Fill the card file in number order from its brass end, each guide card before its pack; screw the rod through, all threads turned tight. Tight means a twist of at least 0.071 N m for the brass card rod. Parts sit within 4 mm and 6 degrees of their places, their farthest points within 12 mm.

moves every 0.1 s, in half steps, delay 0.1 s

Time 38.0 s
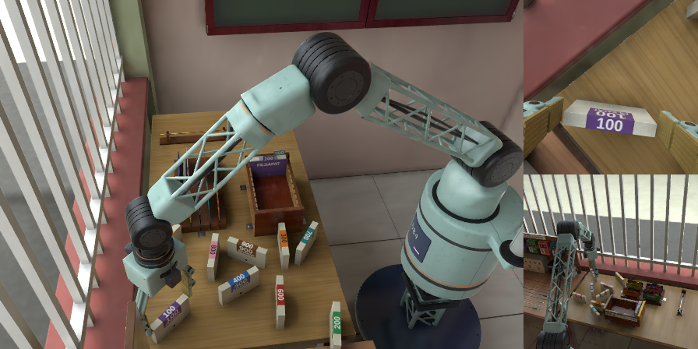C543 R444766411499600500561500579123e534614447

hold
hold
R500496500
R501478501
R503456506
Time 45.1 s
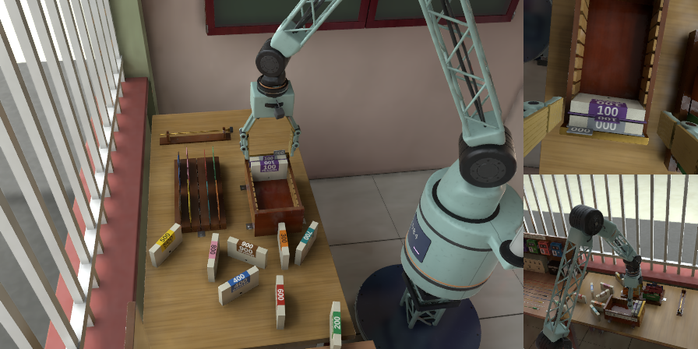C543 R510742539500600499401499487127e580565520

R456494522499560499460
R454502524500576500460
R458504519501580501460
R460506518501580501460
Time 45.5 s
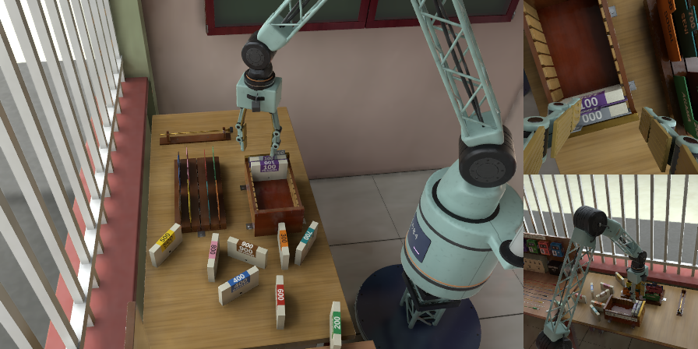C543 R501740544500600499406501534077e577567522

R463508517501580501460
R464508519501580501460
R463508517501578501472
R460512518501578501500
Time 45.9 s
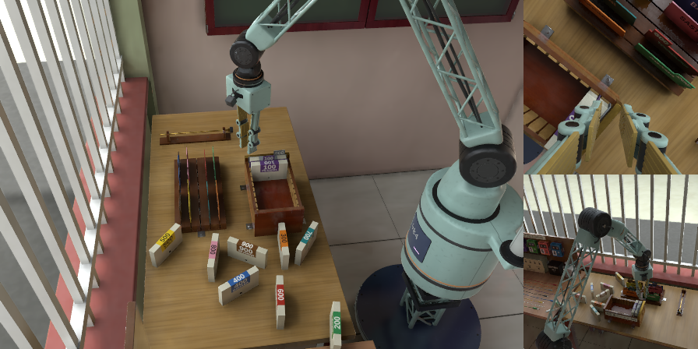C543 R492742548500600499443501582020e571571524

R463510517501580501500
R463512517501580501500
R463510517500580503500
R461510516500580503500
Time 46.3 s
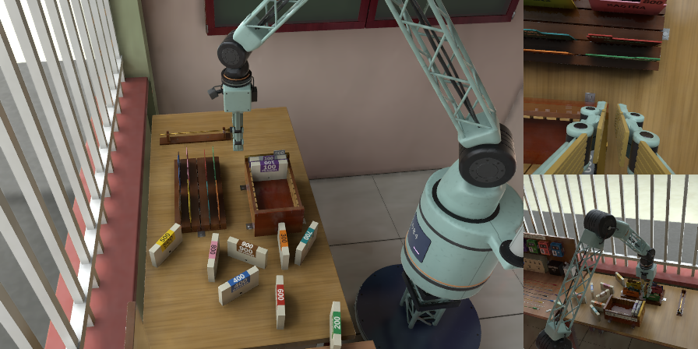C543 R483744552500600500508500600014e563577527

R463512517501580501500
R463512517501578501500
R463512517501578501500
R463510517500580503500
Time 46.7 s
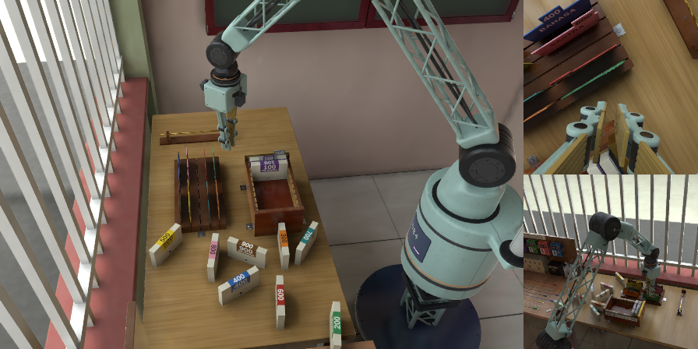C543 R476746555501600500557500582014e559581529

R463512517500580503500
R461514519501580501500
R460518518501574501500
R465522517501554501500
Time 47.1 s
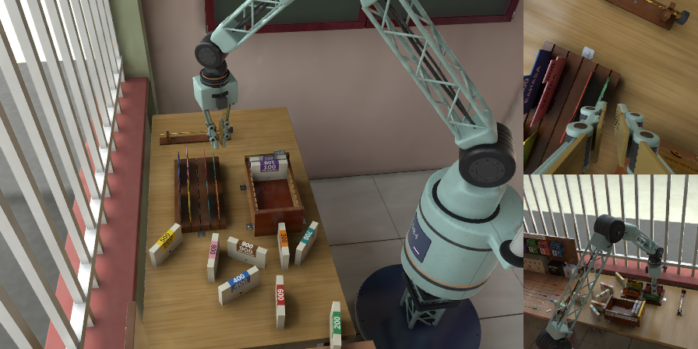C543 R467749559501600500594499534014e553587532

R475520513500530503500
R486512506500512503500
R496504502
hold
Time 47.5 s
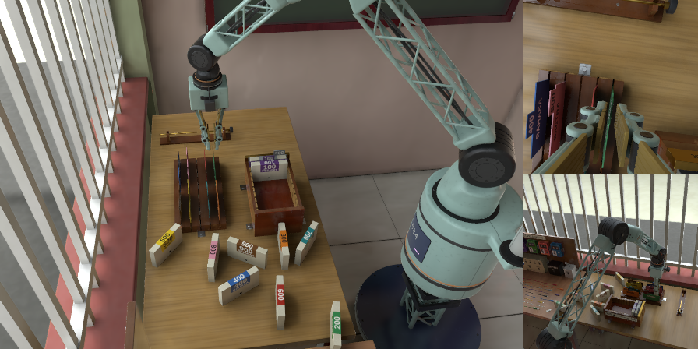C543 R462753562501600500599499514014e548592534

hold
R500510500
R500522500
R500528500
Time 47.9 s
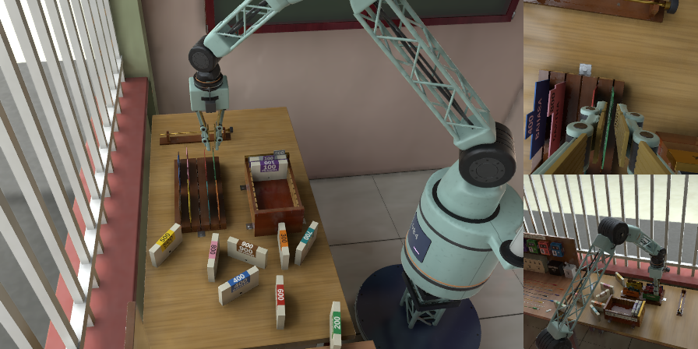C543 R462754562500600500599500514014e548592534

R500524500
R500514500
hold
hold
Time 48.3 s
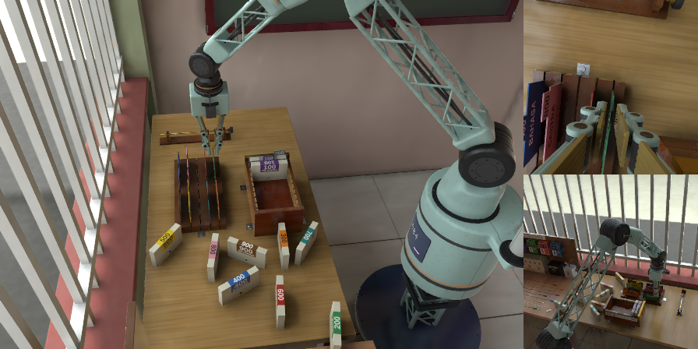C543 R462759562500600500599500514014e546595534

hold
R500500500500500500486
hold
hold
hold
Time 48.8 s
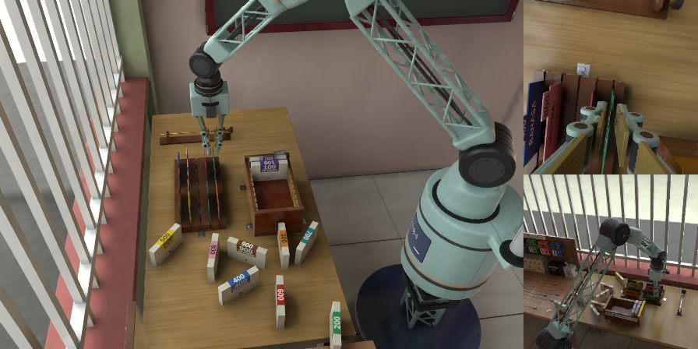C543 R463758562500600500599500514009e546594534

hold
hold
hold
hold
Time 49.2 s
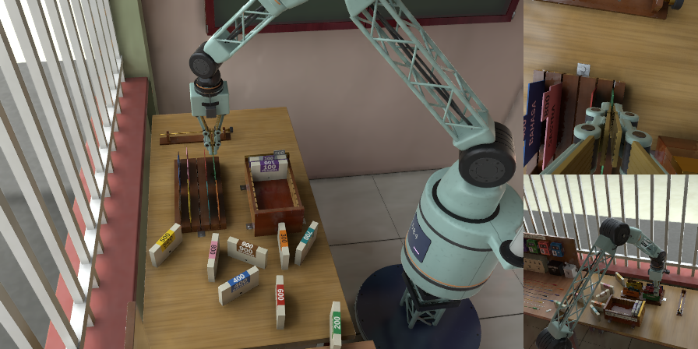C543 R462758562500600500599500514001e546594534

R500496500
R500478500
R500456500
R500430500
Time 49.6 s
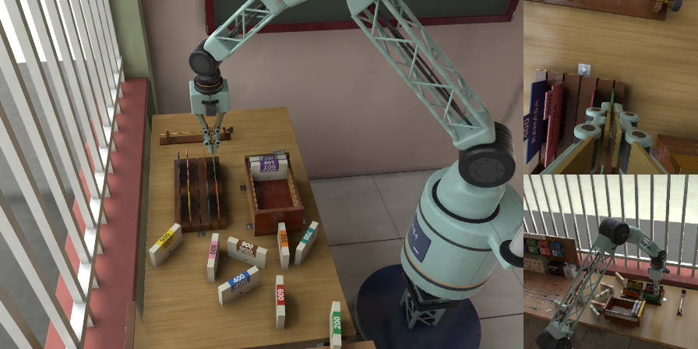C543 R462755562500600500599500514001e547593534

R501416499499498499500
R517414491499486499500
R530426481499470499500
R541444472499454499500
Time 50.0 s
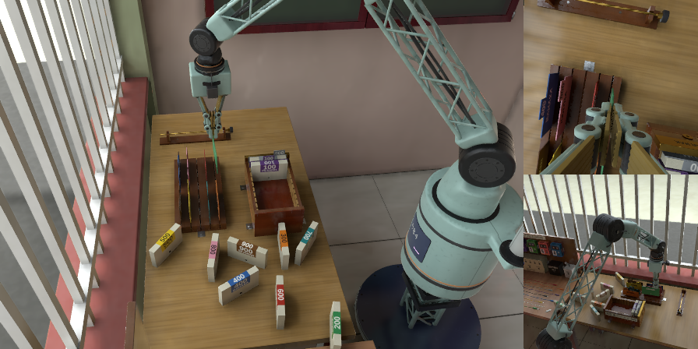C543 R465738560499600500598501522001e555585531

R546462466498444496500
R551472465497438494500
R551474465497436494500
R552476463497436494500
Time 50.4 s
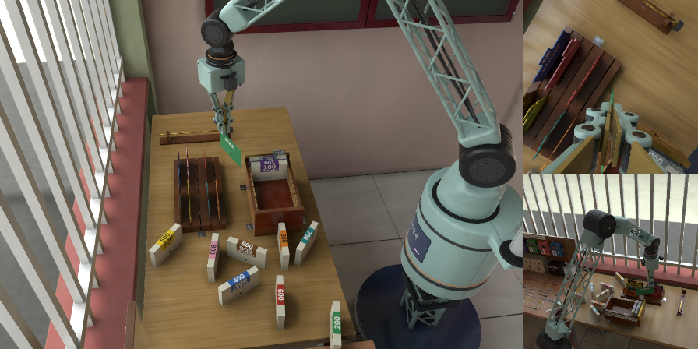C543 R475729553500600499579501561001e565576526

R552478463497438494500
R553478465497438494500
R553478465497438494500
R555482463498438493500
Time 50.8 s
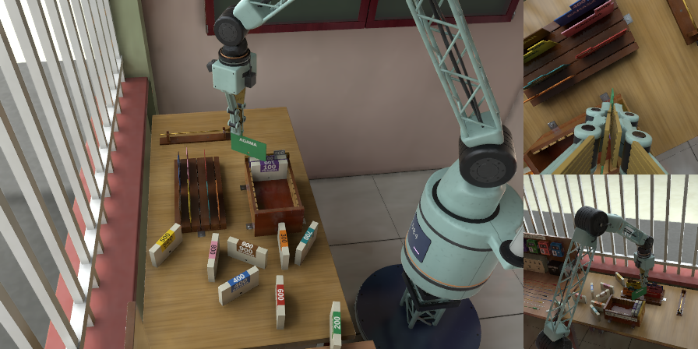C543 R488723545502600499537500593001e576567520

R555488463498438493500
R552506463500438494500
R548522468500444494500
R530536479500464494500
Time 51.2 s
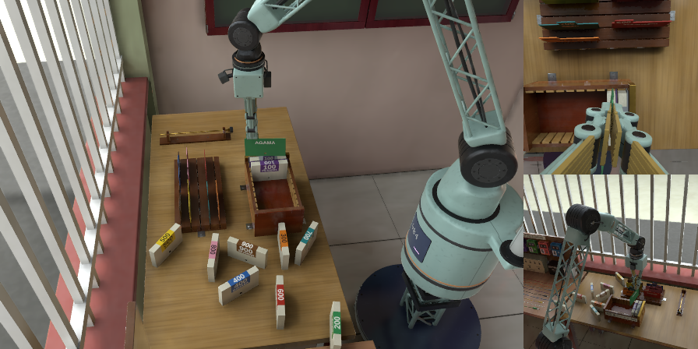C543 R499724537505600501492499600001e582563515

R512536492498486496500
R501526499
hold
hold
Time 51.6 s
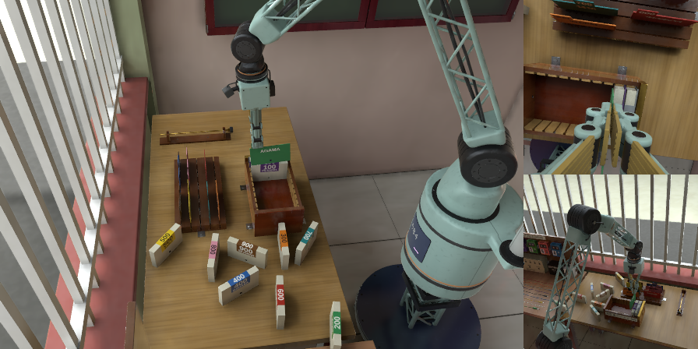C543 R500729536508600501486500599001e579565515

R501514501
R500528503
R497534503
R497530503
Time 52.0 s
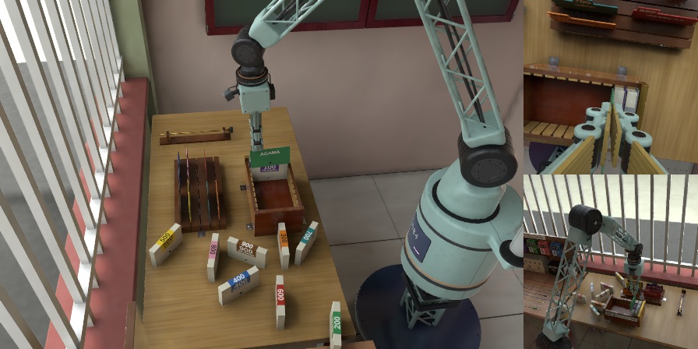C543 R500733536507600501486500599001e577566516

R496530502500500503500
R494530500
R500524500500500506500
R504520501500500508500
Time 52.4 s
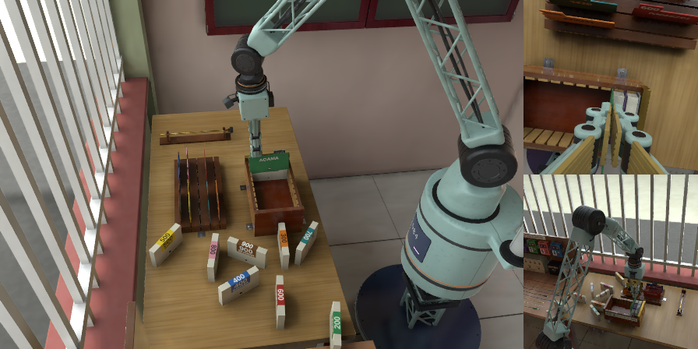C543 R500740536507600501486500599001e573569517

R507522501499500510500
R506524500498500509500
R503528500
R499530499
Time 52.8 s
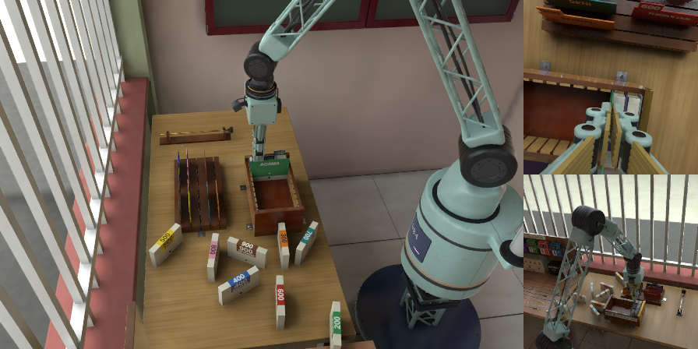C543 R502745536499600500486500599001e573568519

R500524500
R500512500
R500506500
hold
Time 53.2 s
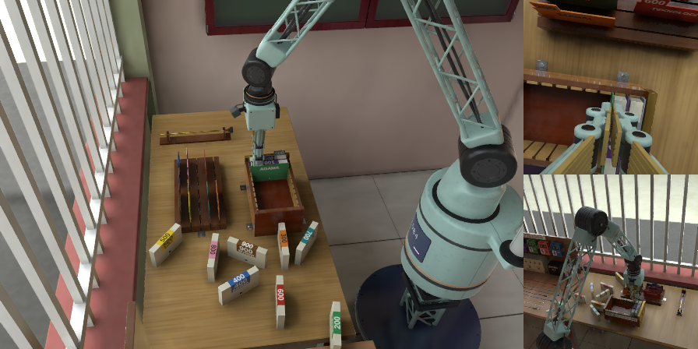C543 R501749536500600500486500599001e571570519

hold
R500500500500500500540
R500498500500500500540
R500498500500500500540
R500494500500500500540
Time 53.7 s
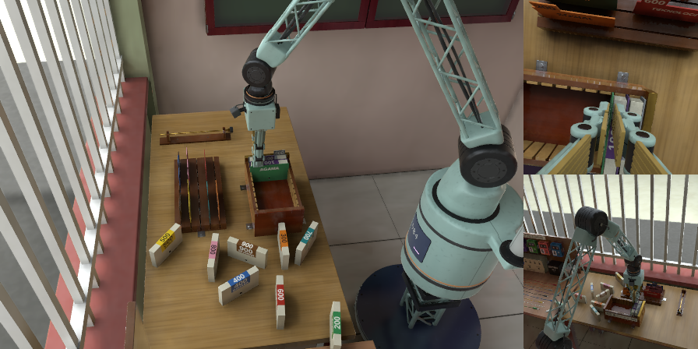C543 R501749536500600500486500599022e571570519

R501480499500500500540
R503460497500500500540
R508440483500500500540
R512430463500500500540
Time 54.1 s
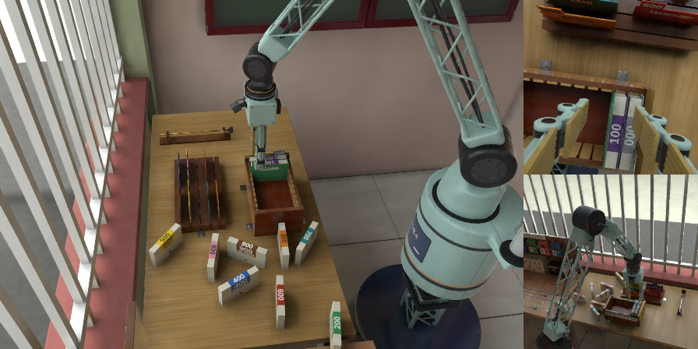C543 R502743536500600500486500599072e574568518

R525446434500502500540
R534474409500504497540
R540498393500504497529
R541512389499504499500
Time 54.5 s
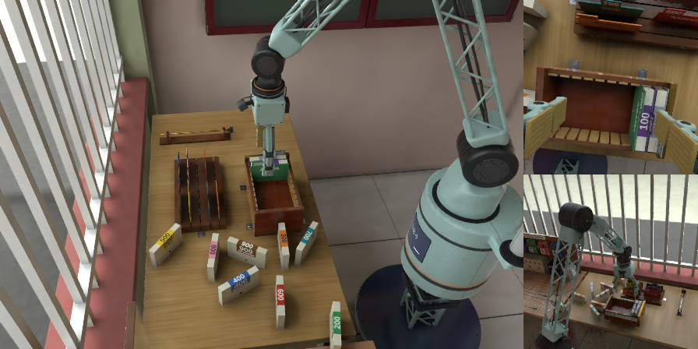C543 R508733517499600501488499599137e586560506

R544518389497506500500
R542520387496506499500
R544518386494506497500
R544518386494506497500
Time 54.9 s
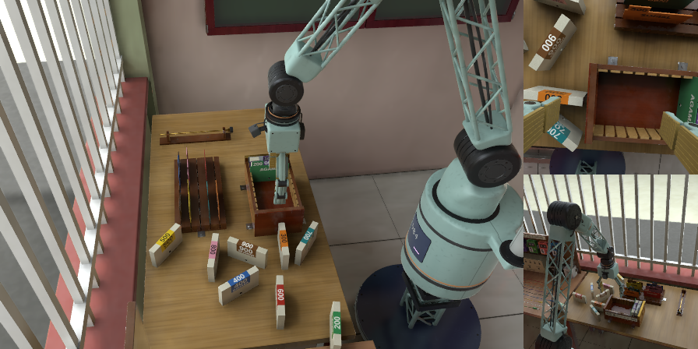C543 R517736495499600502492498600137e589558497

R542518387496506499500
R544518386496506499500
R542518387494506497500
R544520386494506497500
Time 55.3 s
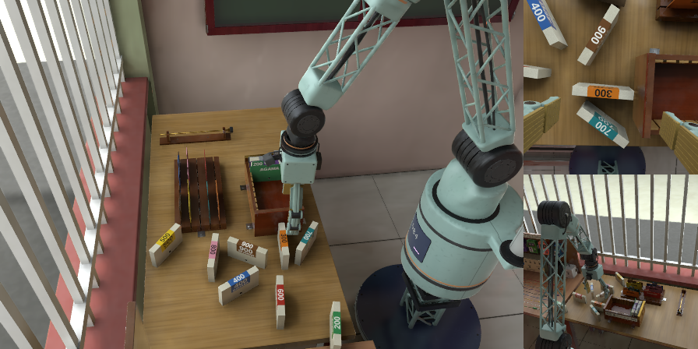C543 R526740471498600502497497600137e592558484

R542520387494506497500
R544520386494506497500
R544518386494504497500
R544518386494504497500
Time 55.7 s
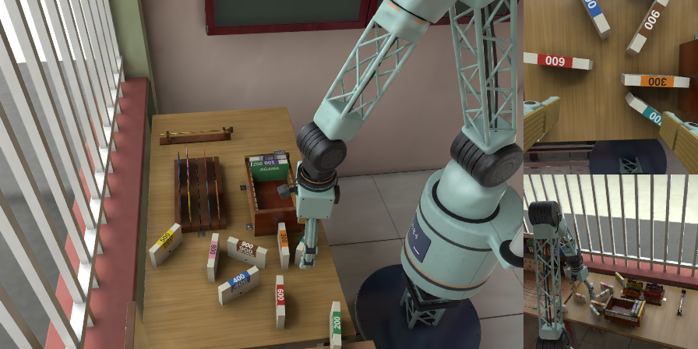C543 R535744446499600503502497600137e593559471

R542520387494506497500
R543520390493506496500
R541522392493506496500
R537528399494504497500
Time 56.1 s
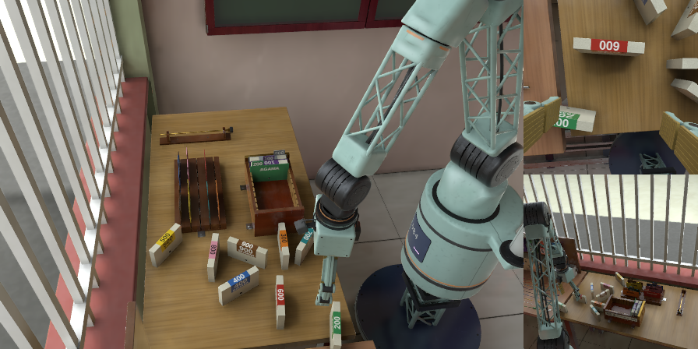C543 R544748422499600502507498600137e595562456

R534540412494502497500
R528548431494502497500
R516550458494502497500
R506544481
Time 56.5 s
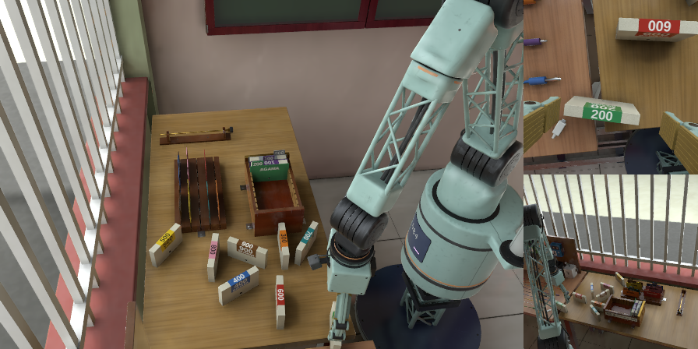C543 R550756405499600502509498600137e594567442

R501526496
hold
hold
hold
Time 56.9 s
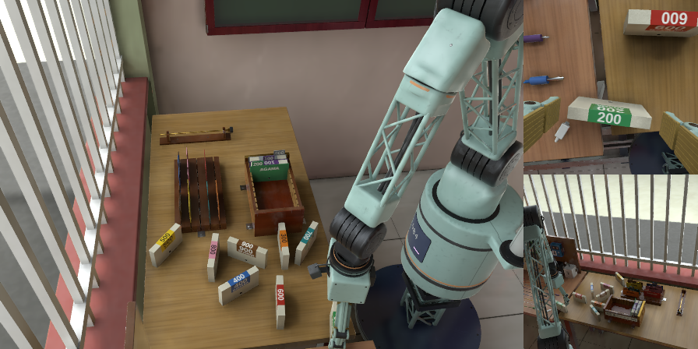C543 R551761404500600500509500600137e590570438

R500514500
R500526500
R500530500
R501522501
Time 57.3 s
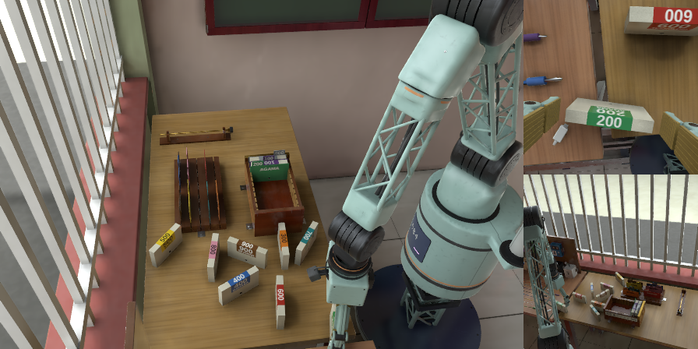C543 R550764404500600500509500600137e588572436

R500514500
hold
hold
hold
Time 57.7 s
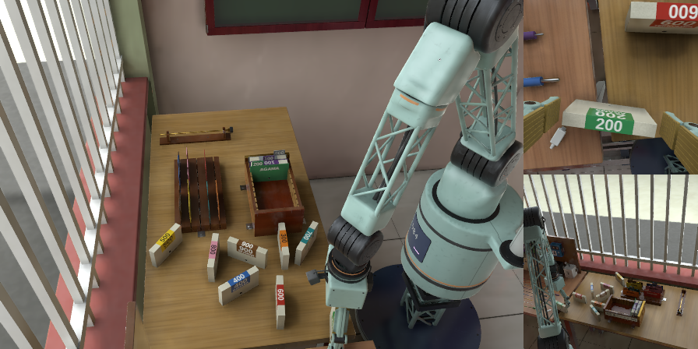C543 R551767404500600500509500600137e586574435

R500500500500500500480
hold
hold
hold
hold
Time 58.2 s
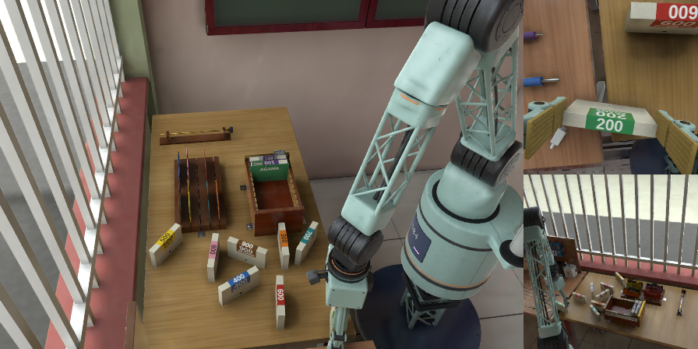C543 R551767404500600500509500600120e586574435

hold
R500496500
R501480501
R499460504
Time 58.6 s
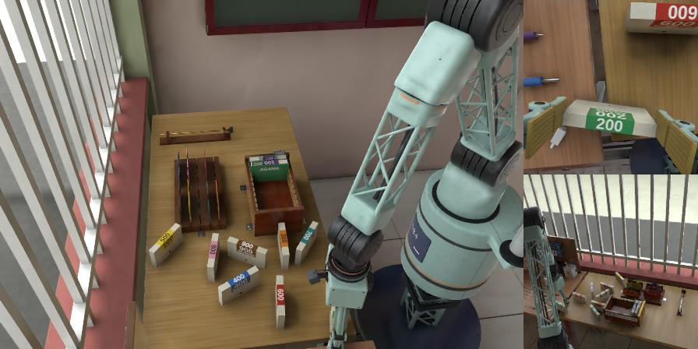C543 R551766404500600500509500600120e586574435

R495438514500498500500
R492424530500494500500
R486422552501486499500
R480434570503476500500
